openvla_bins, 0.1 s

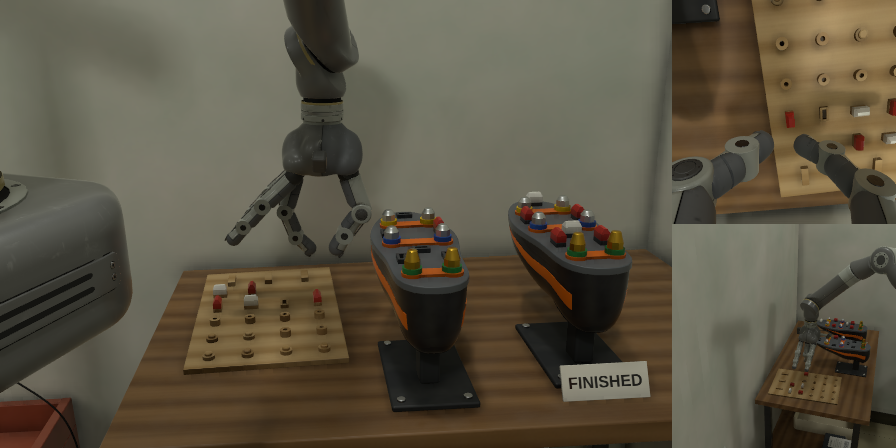R -20 25 982, 0 96 29, -100 -2 7, 18, tips 0 -22 176, 30 125 157, 0 19 178, -30 124 157. Base. Camera 427, -3 -95 -30

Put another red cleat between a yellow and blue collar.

126 135 131 127 122 127 30 128 128 128 128 128 128 128 128 128 128 128 128 128 128 128
